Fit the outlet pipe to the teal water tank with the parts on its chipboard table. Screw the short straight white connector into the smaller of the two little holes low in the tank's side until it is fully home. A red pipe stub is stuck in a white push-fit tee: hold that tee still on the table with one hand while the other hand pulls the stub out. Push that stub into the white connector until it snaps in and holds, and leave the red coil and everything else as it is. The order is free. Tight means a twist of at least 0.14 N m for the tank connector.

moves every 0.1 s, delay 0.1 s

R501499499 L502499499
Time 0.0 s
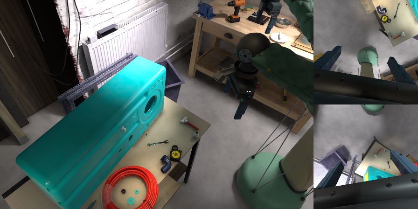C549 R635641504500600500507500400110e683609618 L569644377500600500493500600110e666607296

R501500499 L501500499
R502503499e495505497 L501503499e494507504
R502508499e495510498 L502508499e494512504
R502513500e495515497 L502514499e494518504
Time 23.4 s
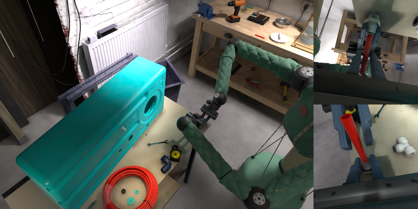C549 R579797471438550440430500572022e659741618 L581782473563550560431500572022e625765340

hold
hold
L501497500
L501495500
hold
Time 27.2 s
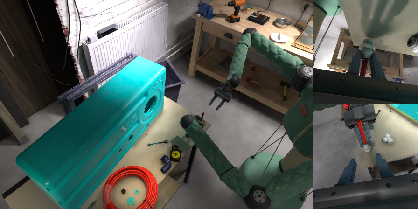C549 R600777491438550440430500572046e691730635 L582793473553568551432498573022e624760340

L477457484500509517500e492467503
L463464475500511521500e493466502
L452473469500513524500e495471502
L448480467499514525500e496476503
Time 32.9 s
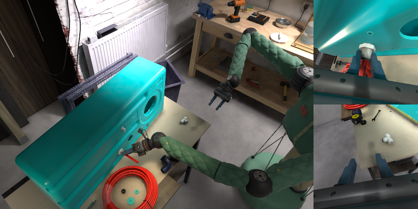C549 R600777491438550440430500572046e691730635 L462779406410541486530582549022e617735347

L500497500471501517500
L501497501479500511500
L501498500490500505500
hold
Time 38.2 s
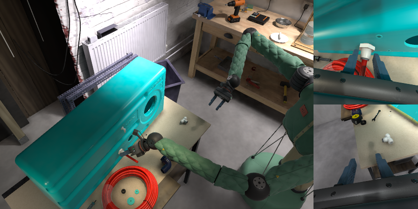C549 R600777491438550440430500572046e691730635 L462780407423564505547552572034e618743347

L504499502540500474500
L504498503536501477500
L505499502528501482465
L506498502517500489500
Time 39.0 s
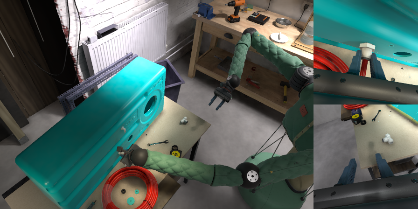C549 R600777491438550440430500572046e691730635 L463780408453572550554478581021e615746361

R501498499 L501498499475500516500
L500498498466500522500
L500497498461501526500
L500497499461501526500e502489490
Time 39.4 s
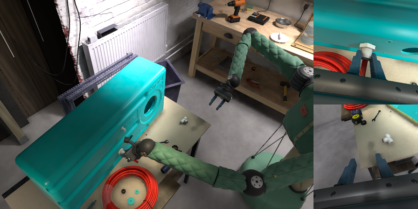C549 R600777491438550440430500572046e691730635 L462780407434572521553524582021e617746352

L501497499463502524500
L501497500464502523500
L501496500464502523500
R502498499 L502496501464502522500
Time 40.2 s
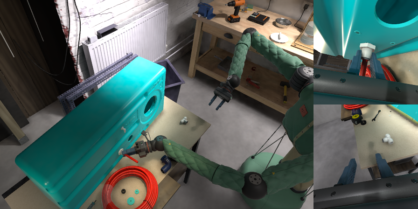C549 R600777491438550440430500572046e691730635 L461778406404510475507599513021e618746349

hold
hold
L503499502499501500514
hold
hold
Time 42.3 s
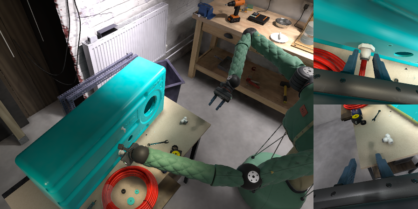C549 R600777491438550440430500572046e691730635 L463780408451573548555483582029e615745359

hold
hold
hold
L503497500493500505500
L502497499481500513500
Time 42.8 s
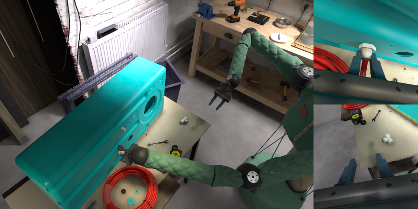C549 R600777491438550440430500572046e691730636 L462780408452573548555482582020e615746360

L501497498470500520500e502495484
L501497498463500524500
L501496498462501525500
L501496499464501524500
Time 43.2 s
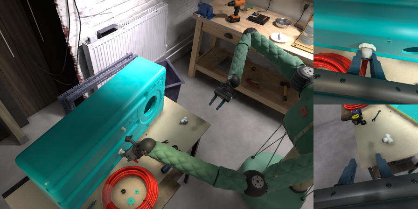C549 R601777491438550440430500572046e691730636 L462780407432571518552529580020e617743349

L502496500464501522500
L502496501464501522500
L502496501463502523500
L502496501465502521500e494507519
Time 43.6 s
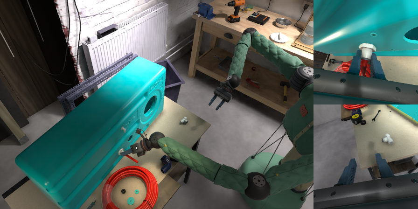C549 R600777491438550440430500572046e691730635 L461779406411544486531580551021e618741347

L503496502470501517500
L503496502478501513500
L503497503489501506500
L503498502496501501514
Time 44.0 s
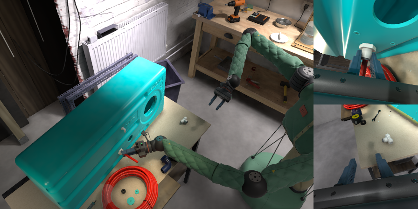C549 R600777491438550440430500572046e691730636 L461778406404511475508599515020e617743350

hold
R501499499
L502498500
L501499499505500496500
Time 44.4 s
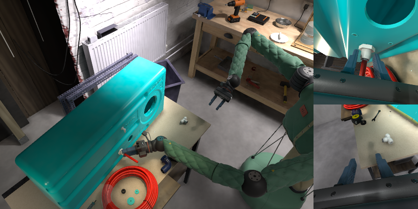C549 R600777492438550440430500572046e691730636 L461778407403507475505599509034e617743350

L501500499517500488500
L502500499528500482500
L502500500533500478500e499495502
L502500501534501477500
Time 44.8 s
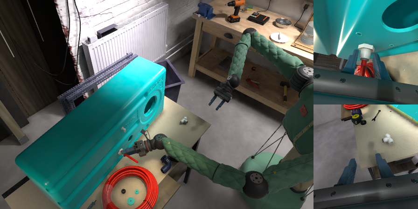C549 R600777491438550440430500572046e691730635 L461779407406527479520593531034e618742348

L502499501535501477500
L503501501536500477500
L503501502536500476500
L504500502538500475500
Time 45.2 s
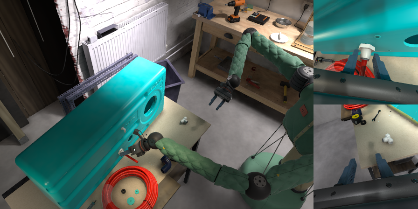C549 R600777491438550440430500572046e691730635 L462780407419558499543562566034e618741347

L504498502538501475500
L504498502533501479500
L505498503524500485465
L505498501513500492500
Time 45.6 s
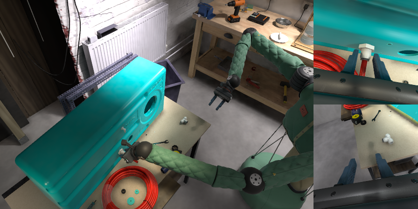C549 R600777491438550440430500572046e691730635 L462780408444574536555502583034e616745356

L504498500
hold
L503497500496500502500
L501497499485500510500
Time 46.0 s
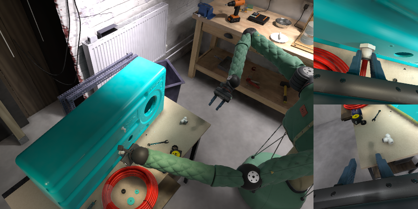C549 R600777491438550440430500572046e691730635 L462780408451573548554482582020e615745359

L500498499473500518500e503495486
L500497498466500522500
L500497498463501524500
L501497499463501524500
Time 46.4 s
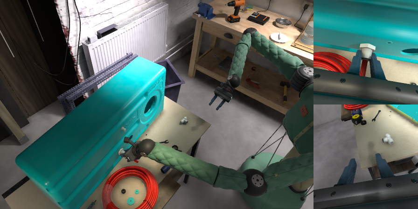C549 R601777491438550440430500572046e691730636 L462780407435572523553522582020e617743350

L501497500463502523500
L501496500464502522500
L501496501465502521500
L502496501465501521500
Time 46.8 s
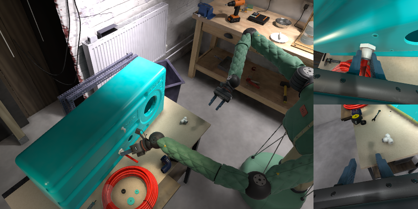C549 R600777491438550440430500572046e691730635 L461779406413547489534576555021e618739347

L502496501468501519500e494509521
L502496502474501515500e495507521
L502497502483501509500
hold
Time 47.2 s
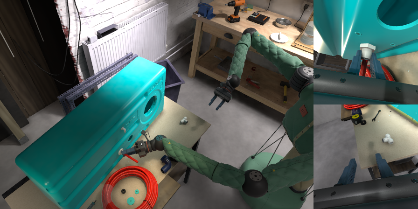C549 R600777491438550440430500572046e691730635 L461778406404511475508599515020e617741350

hold
hold
L503498502499501500514
hold
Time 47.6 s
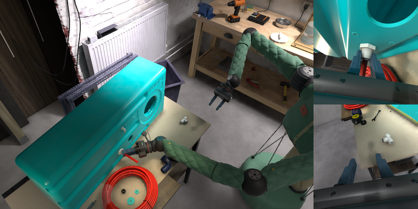C549 R600777491438550440430500572046e691730635 L461778406404508475505599509020e617742351

hold
hold
L501499498505500496500
L501500498517500488500
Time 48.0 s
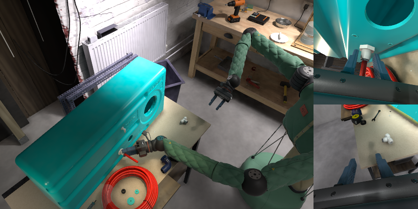C549 R600777492438550440430500572046e691730636 L461778407403508475506599509034e617742351

L501500499528500482500
L502500500533500479500e500496500
L502500501535501477500
L502499501535501477500
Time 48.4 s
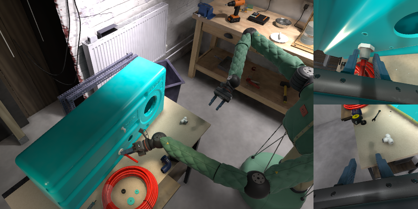C549 R600777491438550440430500572046e691730635 L462780407410542485531583547034e617740347

L503500502535500477500
L503500502536500476500
L503499502538501475500
L504500502538501475500
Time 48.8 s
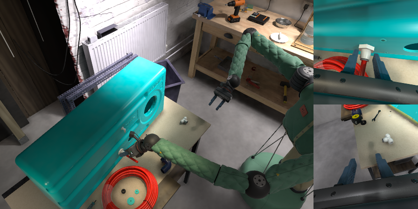C549 R600777491438550440430500572046e691730635 L462780408430570516552533579034e617740348

L505499503532501479500
L505498502524500485466
L505497501513500492500
L504498500
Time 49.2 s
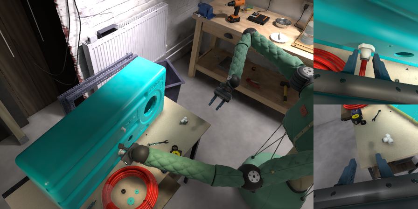C549 R600777491438550440430500572046e691730635 L462780408451573547555484582025e615744358

hold
L503497500496500503500
L501497499484500510500
L501497498473500517500e502493487
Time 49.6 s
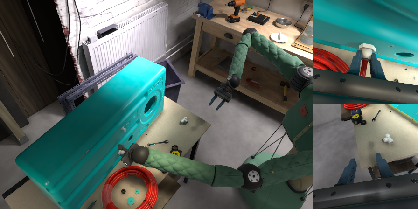C549 R600777491438550440430500572046e691730635 L462780408449574544555488583020e615744359

L500497498466500522500
L500497498463501525500
L501497499464501524500
L501496500464501523500
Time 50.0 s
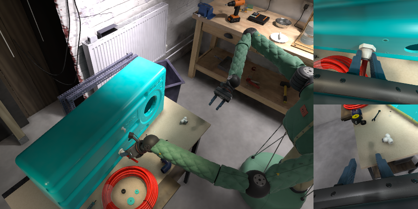C549 R600777492438550440430500572046e691730636 L461780407425566508548546575020e617740348

R501498499 L501496500464502522500
L501496501465502522500
L502496501465501522500e495507519
L502496501468501519500e494507522
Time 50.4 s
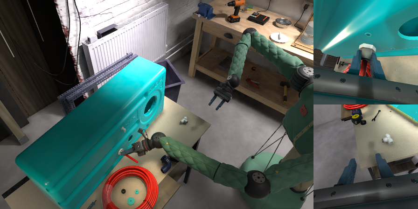C549 R600777491438550440430500572046e691730635 L461779406409538484528585545021e617738347

L502496502473501515500
L502497502484501509500
L503498502493501503514
L503498502498501500500
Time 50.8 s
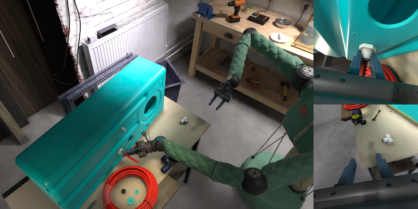C549 R600777491438550440430500572046e691730635 L461778406404508475506599510020e616740351

R501499499
hold
L501498499501500499500
L501500498511500492500
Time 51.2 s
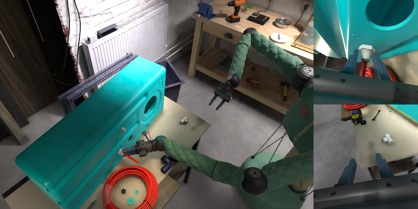C549 R600777492438550440430500572046e691730636 L461778407403508475506599509034e616740351

L501500498523500485500
L502499499531500480500e501496498
L502500501534500478500e501501501
L502499502535500477500e500512505
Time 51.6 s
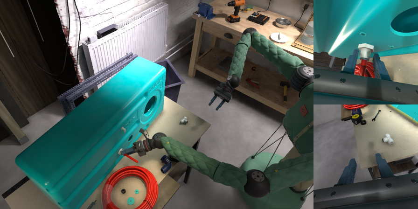C549 R600777491438550440430500572046e691730635 L461779407408536483527587541034e617738348

L502502501536501476500
L502501501536501477500
L503499501537500476500
L504499502538500474500
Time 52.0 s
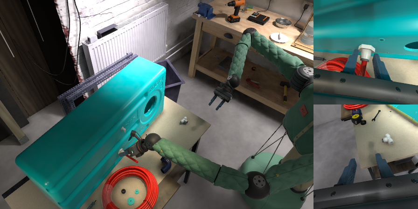C549 R600777491438550440430500572046e691730635 L461780408427567511550542576034e618741347

L505499503535501477500
L505499503529501482465
L505498501518500489500
L504497501508500495500
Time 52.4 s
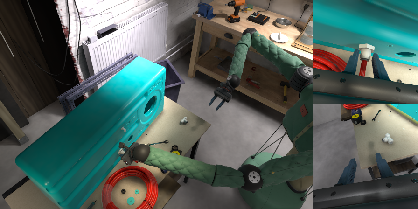C549 R600777491438550440430500572046e691730635 L462780408450574545555487583022e615745358

L505498501
L504498501499500500500
L503498500490500506500
L502498499478500514500
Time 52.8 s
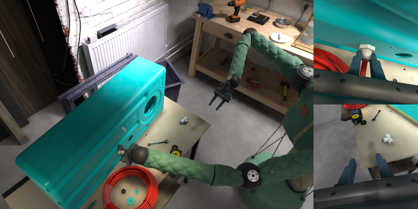C549 R600777491438550440430500572046e691730636 L462780408451573547554484582020e615744360

L501499498469500520500
L501498498465501523500e502490486
L501498499463501524500
L501498499463501524500
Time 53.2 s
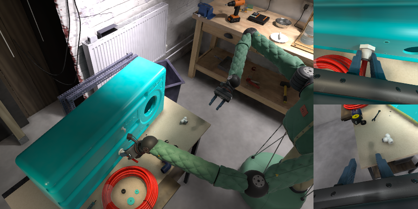C549 R601777492438550440430500572046e691730636 L462780407431571518552530580020e617743350

L501497500464501522500
R501498499 L501497500464501522500
L501497501465502521500
L502496501466502520500e494509519
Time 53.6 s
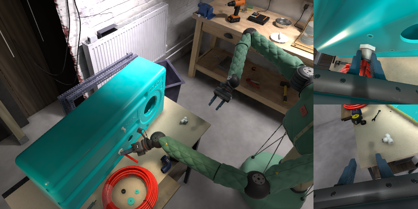C549 R600777491438550440430500572046e691730635 L461779407409538483527585545021e618740347

L502496501470501517500e494509521
L502497501478501513500e495508519
L502497502489501506500
L502498501496501501500
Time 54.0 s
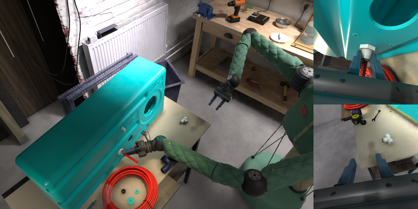C549 R600777491438550440430500572046e691731636 L461778406404508475506599511020e617742351

hold
R501499499
L502498501499501500515
hold
hold
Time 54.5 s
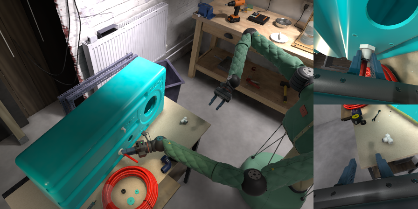C549 R600777491438550440430500572046e691731636 L461778406403508475505599509020e617742351

L502498501
hold
L502498499
L501499499506500496500
L501500498517500489500
